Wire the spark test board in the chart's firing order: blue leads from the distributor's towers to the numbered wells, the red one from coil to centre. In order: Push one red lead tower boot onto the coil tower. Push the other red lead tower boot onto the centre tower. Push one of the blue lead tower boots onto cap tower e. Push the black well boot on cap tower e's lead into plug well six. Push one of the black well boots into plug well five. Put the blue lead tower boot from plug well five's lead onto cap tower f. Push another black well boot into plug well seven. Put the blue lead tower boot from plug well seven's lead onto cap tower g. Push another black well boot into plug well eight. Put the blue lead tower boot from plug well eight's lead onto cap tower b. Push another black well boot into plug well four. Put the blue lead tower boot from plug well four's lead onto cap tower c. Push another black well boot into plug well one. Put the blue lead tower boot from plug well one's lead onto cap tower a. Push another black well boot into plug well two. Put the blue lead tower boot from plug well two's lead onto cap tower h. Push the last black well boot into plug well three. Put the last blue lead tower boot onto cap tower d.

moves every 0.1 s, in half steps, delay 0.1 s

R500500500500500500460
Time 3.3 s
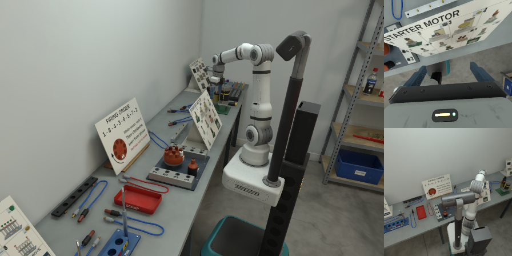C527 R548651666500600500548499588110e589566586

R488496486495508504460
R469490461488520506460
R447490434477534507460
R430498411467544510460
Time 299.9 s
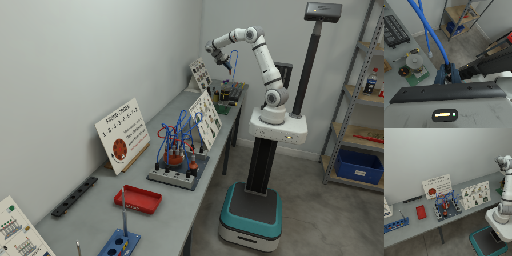C527 R579630756572567518556460427013e597557682

B564500500
R500500500 B566500500
B567500500
B568500500
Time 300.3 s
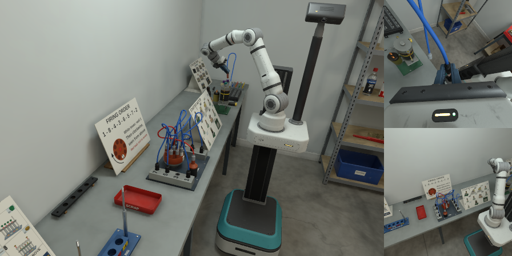C527 R572630730572567518556460427013e589557656

B569500500
B570500500
B569500500
B569500500
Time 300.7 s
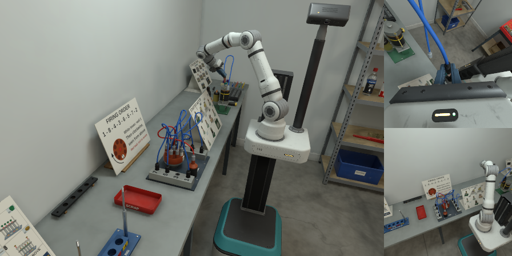C527 R563630703572567518556460427013e581557629

B568500500
B568500500
B567500500
B565500500
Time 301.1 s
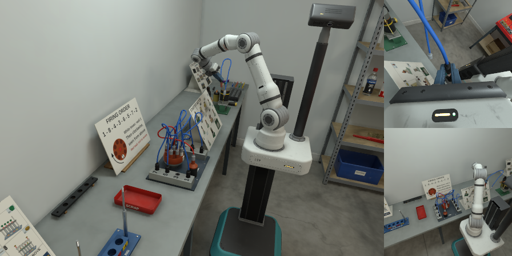C527 R555630677572567518556460427013e573557603

B563500500
B561500500
B559500500
B556500500
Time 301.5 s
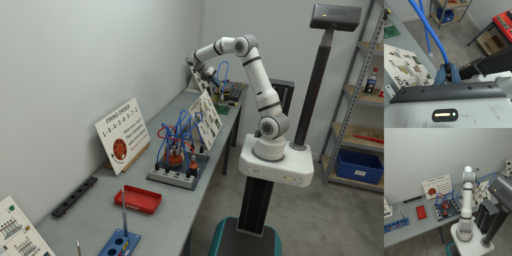C527 R548630653572567518556460427013e566557579

B553500500
B550500500
B547500500
B543500500
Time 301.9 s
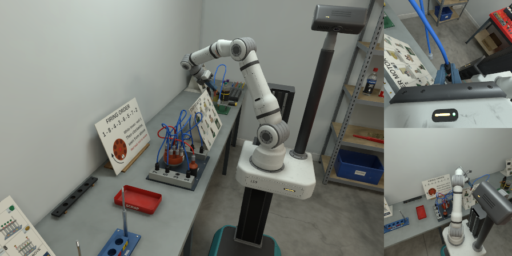C527 R542630633572567518556460427013e560557559

B539500500
B536500500
B532500500
B527500500
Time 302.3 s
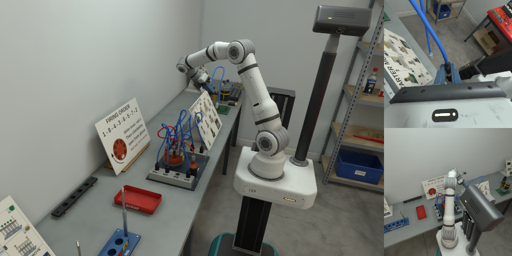C527 R537630619572567518556460427013e555557545

B522500500
B518500500
B514500500
B509500500
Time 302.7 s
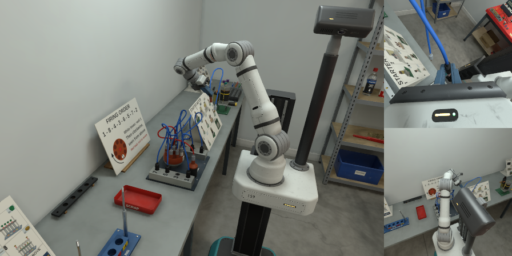C527 R535630611572567518556460427013e553557538

hold
hold
hold
hold
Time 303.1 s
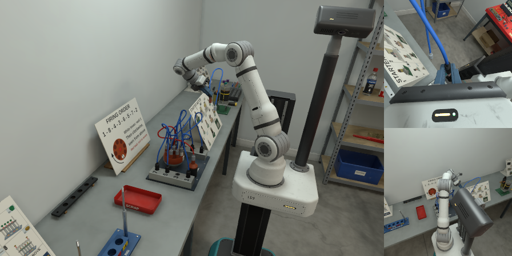C527 R535630611572567518556460427013e553557537

hold
hold
hold
hold
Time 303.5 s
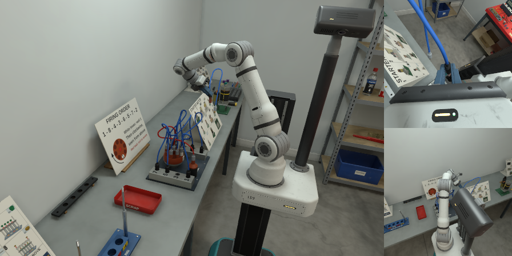C527 R535630611572567518556460427013e553557537

hold
hold
hold
hold
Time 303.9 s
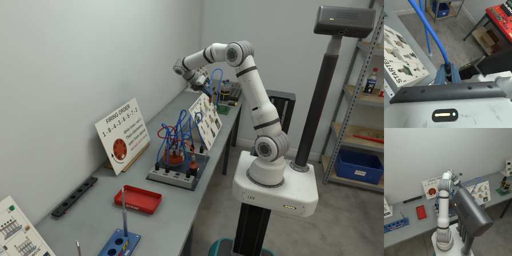C527 R535630611572567518556460427013e553557537

hold
hold
R487486485506502505500
R474472465514504511500
R461464435524506521500
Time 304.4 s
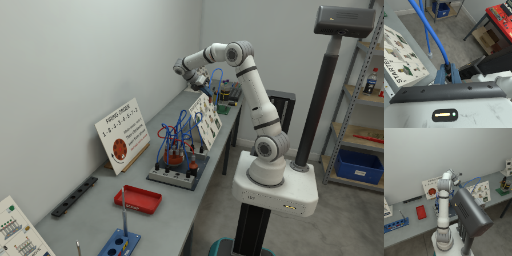C527 R533628609570568519556463426013e554555534

R457466412531510526500
R454474395531512529500
R452484385529512527500
R454498379523512520500
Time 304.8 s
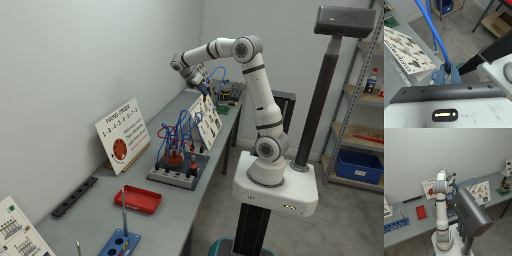C527 R524622591559575530555490417013e561547518

R455508378516510512500
R457516379512508501500
R459522378509506492500
R462526378508504483500
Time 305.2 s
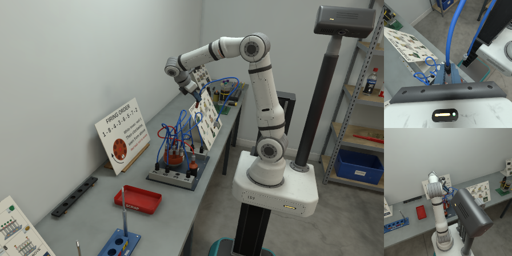C527 R515624566556575536550504414013e560545509

R464528379508502476500
R465530381510498470500
R468532380513496467500
R470538384515494467500
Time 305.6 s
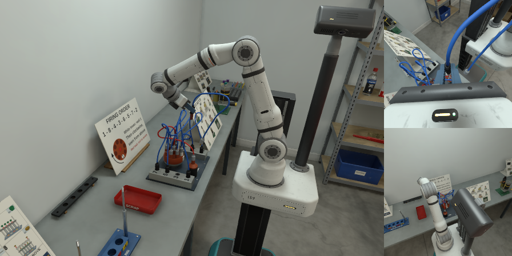C527 R508630542567562541551502414013e547550502

R469546389518494466500
R469562399518492466500
R467578415516492472500
R469600449511496483500
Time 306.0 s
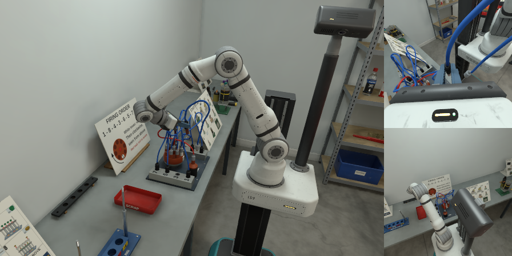C527 R502640520576539551556501417013e529562491

R471616485
R476626522496502505500
R478626541492504511500
R483622555488506519500
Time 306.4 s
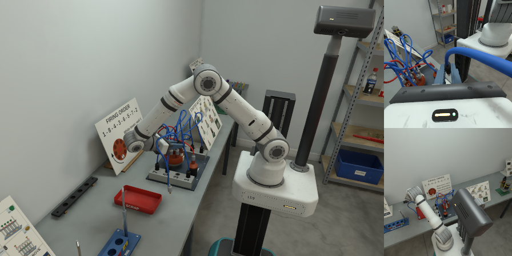C527 R496664518577536552556501417013e514577492

R484618563486508522500
R486610567486508522500
R492602567487508523500
R495588559489508522500
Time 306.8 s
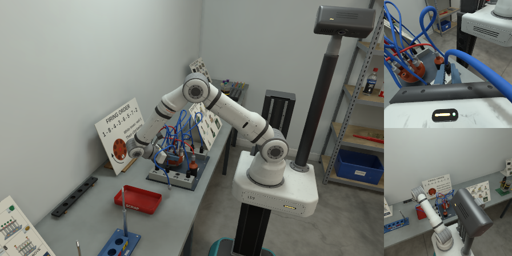C527 R493687531574550544551501414013e508586502

R500572550491508518500
R505552539493504512500
R508534529496502509500
R509516514
